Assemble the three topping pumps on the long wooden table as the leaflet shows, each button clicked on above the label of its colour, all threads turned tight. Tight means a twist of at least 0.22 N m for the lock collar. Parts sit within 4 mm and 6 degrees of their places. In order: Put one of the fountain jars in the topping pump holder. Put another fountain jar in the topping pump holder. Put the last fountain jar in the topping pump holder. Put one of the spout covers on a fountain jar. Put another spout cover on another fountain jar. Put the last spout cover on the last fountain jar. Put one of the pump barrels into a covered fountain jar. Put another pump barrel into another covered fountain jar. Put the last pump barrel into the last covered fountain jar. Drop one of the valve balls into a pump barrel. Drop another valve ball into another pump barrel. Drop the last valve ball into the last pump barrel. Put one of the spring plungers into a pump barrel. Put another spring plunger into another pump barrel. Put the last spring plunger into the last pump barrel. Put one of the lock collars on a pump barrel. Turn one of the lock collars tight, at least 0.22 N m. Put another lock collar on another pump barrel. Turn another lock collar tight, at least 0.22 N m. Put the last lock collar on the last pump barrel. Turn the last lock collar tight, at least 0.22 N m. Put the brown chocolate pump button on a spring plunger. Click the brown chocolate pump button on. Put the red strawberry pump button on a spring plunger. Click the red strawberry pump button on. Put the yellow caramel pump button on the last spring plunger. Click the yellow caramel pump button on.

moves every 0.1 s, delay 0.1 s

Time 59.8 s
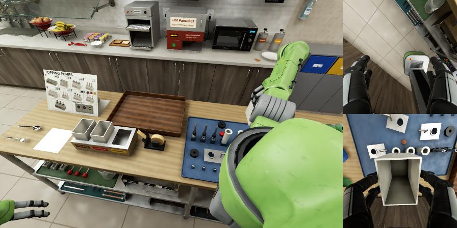C545 R617624389500600500402500517074t518454647i518544646m482544646r482454646e575580327 L373656271500600500582500557126t518574647i518426647m482426647r482574647e430615225 E465545

B509515500
hold
hold
hold
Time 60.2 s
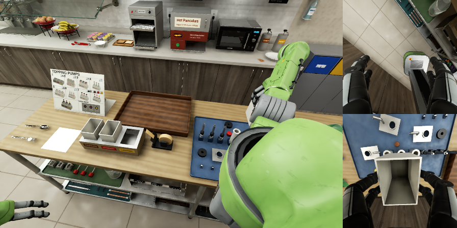C545 R617624389500600500402500518074t518454647i518544646m482544646r482454646e577580327 L373656271500600500582500557126t518574647i518426647m482426647r482574647e432615225 E465545

hold
hold
hold
hold
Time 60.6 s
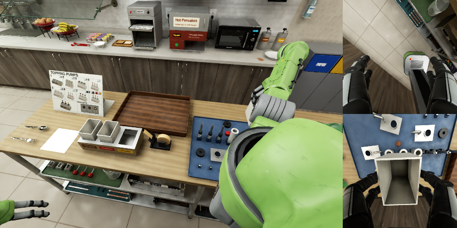C545 R615625389500600500402500518074t518454647i518544646m482544646r482454646e573580327 L371655271500600500582500557126t518574647i518426647m482426647r482574647e429615225 E465545

hold
hold
hold
R485499499
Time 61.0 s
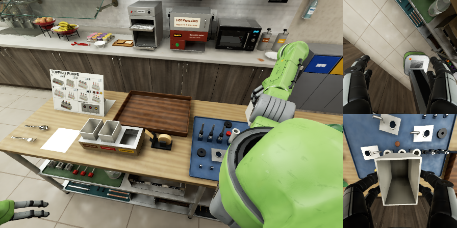C545 R616625389500600500402500517074t518454647i518544646m482544646r482454646e575580327 L372655271500600500582500557126t518574647i518426647m482426647r482574647e430615225 E465545

R467498499
R448498499
R437497500
R431498500
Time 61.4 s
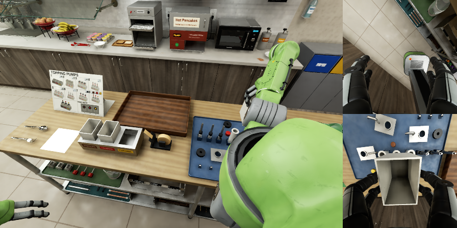C545 R601625390500600500402500518074t518454647i518544646m482544646r482454646e563585324 L371655271500600500582500557126t518574647i518426647m482426647r482574647e429615225 E465545

R431499501
R432500504500499501500
R433499506e467499499 Le500501501
R432499509e468497502
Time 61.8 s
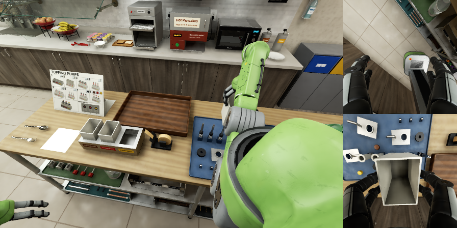C545 R574625392501600501401501517074t518454647i518544646m482544646r482454646e550588322 L372655271500600500582500557126t518574647i518426647m482426647r482574647e430615225 E465545

R431499509
R431499508
R431498505
R432498501e470496502 Le499501501
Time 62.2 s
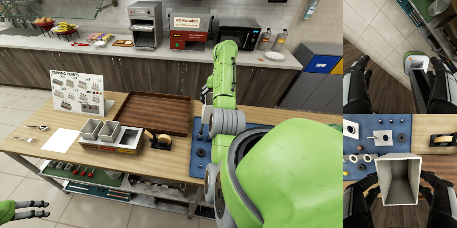C545 R546625396501600500401500517074t518454647i518544646m482544646r482454646e537589323 L372656271500600500582500557126t518574647i518426647m482426647r482574647e430616225 E465545

R432498498
R432498494500499501500
R433499491
R433498487
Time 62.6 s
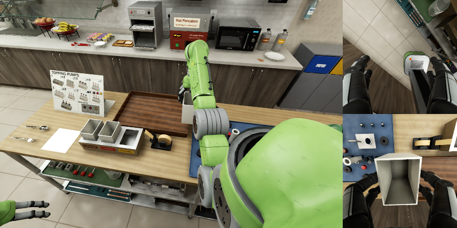C545 R518626395500600500401500516074t518454647i518544646m482544646r482454646e525589323 L372656271500600500582500557126t518574647i518426647m482426647r482574647e430617225 E465545

R434498484
R434498481
R435499480
R435498480
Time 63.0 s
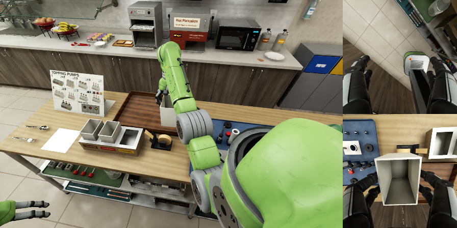C545 R491626389500600500401500516074t518454647i518544646m482544646r482454646e513590320 L372656271500600500582500557126t518574647i518426647m482426647r482574647e431616225 E465545

R435499482500499500500
R434498485
R434499487
R435503489
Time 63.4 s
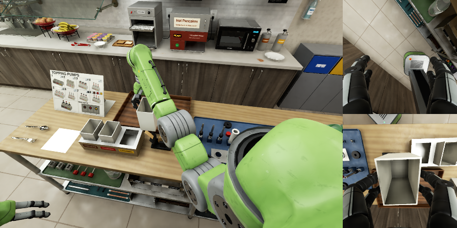C545 R464626383501600500401501515074t518454647i518544646m482544646r482454646e498590321 L372656271500600500582500557126t518574647i518426647m482426647r482574647e431617225 E465545

R437511489
R453527491
R471540494
R488542497
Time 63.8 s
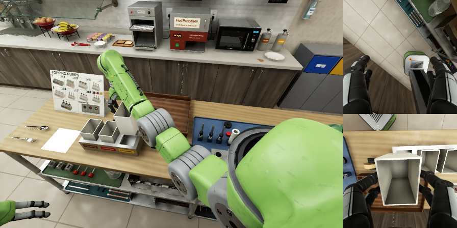C545 R441634380502600500401502515074t518454647i518544646m482544646r482454646e487596322 L373657271500600500582500557126t518574647i518426647m482426647r482574647e431617225 E465545

R498532499
R503521500
R504512500
hold
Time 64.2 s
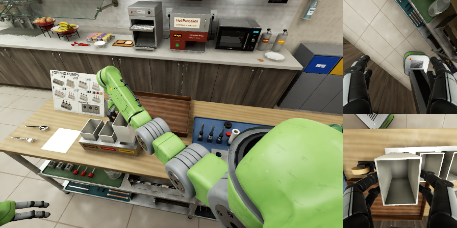C545 R439646379501600500401501515074t518454647i518544646m482544646r482454646e486603321 L372656271500600500582500557126t518574647i518426647m482426647r482574647e431616225 E465545

R502501499
R501499499
hold
hold
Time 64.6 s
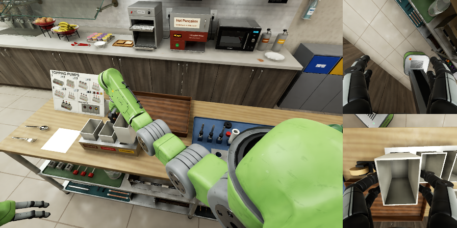C545 R439647379500600500401500515074t518454647i518544646m482544646r482454646e487603321 L372656271500600500582500557126t518574647i518426647m482426647r482574647e431616225 E465545

hold
hold
R502498499 L501499499
R503498500
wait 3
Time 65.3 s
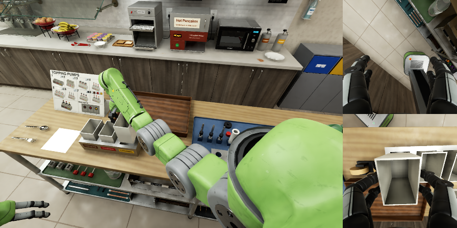C545 R439647380500600500401500515074t518454647i518544646m482544646r482454646e487603321 L372656271500600500582500557126t518574647i518426647m482426647r482574647e431616225 E465545

R501504499500500501500e500507502
R501510499e500509502
R501514499499501501500
R501512499
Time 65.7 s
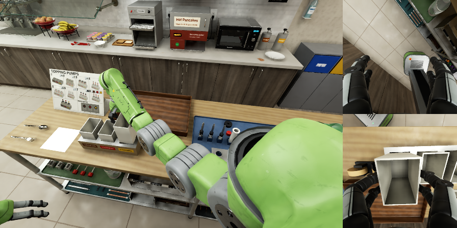C545 R439648380499600500401499516074t518454647i518544646m482544646r482454646e487604322 L372654271500600500582500557126t518574647i518426647m482426647r482574647e431615225 E465545

R502519498
R502525498
R501529499
R501529499
